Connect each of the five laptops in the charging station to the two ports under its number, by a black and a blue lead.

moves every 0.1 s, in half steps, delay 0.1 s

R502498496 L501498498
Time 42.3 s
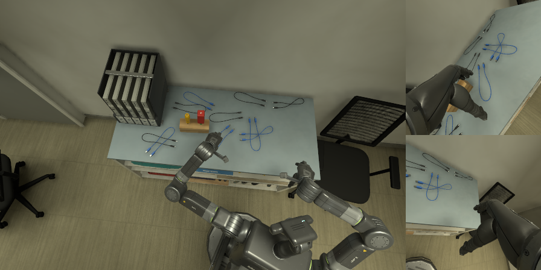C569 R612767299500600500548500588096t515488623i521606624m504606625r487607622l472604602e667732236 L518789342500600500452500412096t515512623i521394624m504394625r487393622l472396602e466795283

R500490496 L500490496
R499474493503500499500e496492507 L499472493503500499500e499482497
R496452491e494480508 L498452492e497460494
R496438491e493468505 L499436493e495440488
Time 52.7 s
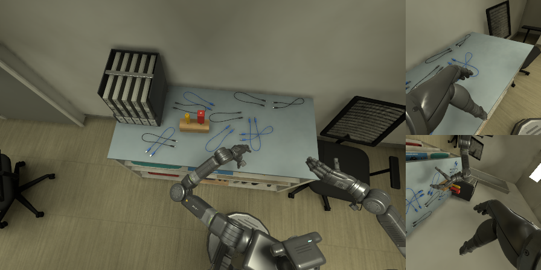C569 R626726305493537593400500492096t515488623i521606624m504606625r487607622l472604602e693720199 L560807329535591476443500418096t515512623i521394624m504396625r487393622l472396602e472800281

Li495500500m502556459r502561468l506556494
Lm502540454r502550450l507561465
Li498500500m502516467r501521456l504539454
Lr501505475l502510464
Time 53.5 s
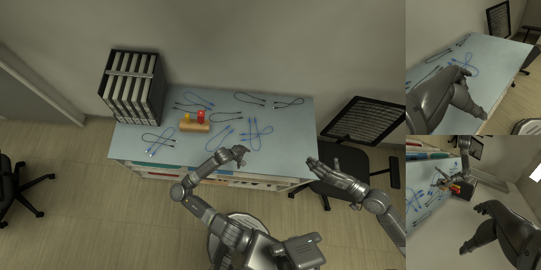C569 R626726305493537593400500492096t515488623i521606624m504604625r487606622l472604602e693720199 L560807329535591476443500418072t515512623i516395624m506457574r490460567l479462562e472800281

Ri496500500m500453483r500460494l502476507 Ll500499497
Ri495500500m502444459r502439468l506444494
Rm502460454r503448451l507439465
Ri498500500m502484467r502475452l504461454
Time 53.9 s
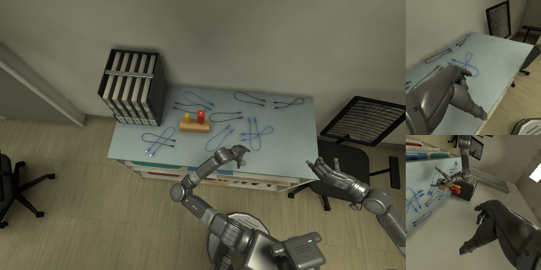C569 R626726305493537593400500492072t515488623i516604624m506545583r490541584l478541585e693720199 L560807329535591476443500418072t515512623i516395624m506456574r490460566l479461560e472800281

Rr501495473l502490464
Rm500499495l500500488
Rl501500498
Rm500500499l501500498 B500503502
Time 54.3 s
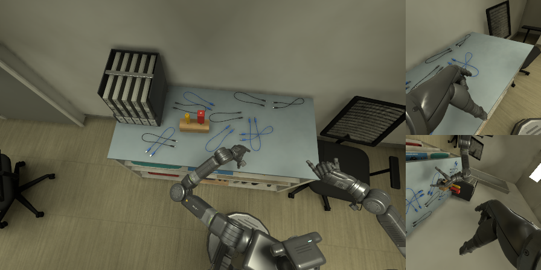C569 R626726305493537593400500492072t515488623i516605624m506543574r490540567l478538563e693720199 L560807329535591476443500418072t515512623i516395624m506456574r490460566l479461560e472800281

Rl500501497 B500509505
Rl500501497 B500518511
B500528516
B500537521
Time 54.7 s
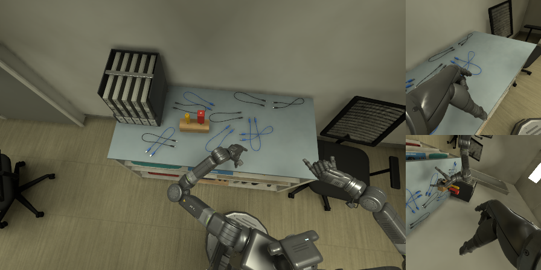C569 R618726309490536593401500489072t515488623i516605624m506544574r490540566l478539560e687720206 L551807332535591477446500416072t515512623i516395624m506456574r490460566l479461560e464800281

B500544525
B500550529
B500556533
B499560535
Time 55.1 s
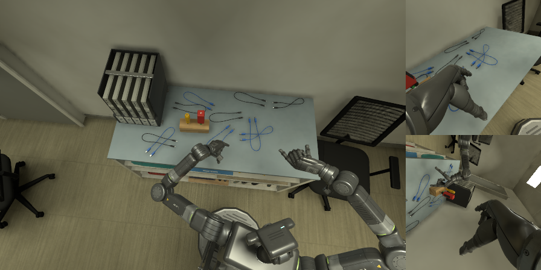C569 R590726322482537591402500481072t515488623i516605624m506544574r490540566l478539560e668720224 L522807339537591480453500412072t515512623i516395624m506456574r490460566l479461560e439800281

B499562536
B499565537
B499566538
R504498497 B499567539
